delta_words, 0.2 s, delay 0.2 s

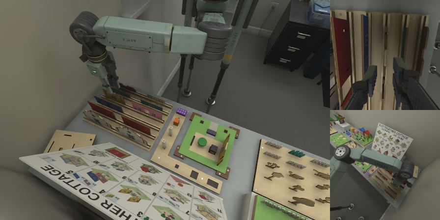R -222 501 449, 1 100 0, 39 -1 92, 24. Base. Camera 621, 0 83 55, 100 1 0

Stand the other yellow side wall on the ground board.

R left 12 down 12 away 6 cw 3 tipleft 1 B500500500
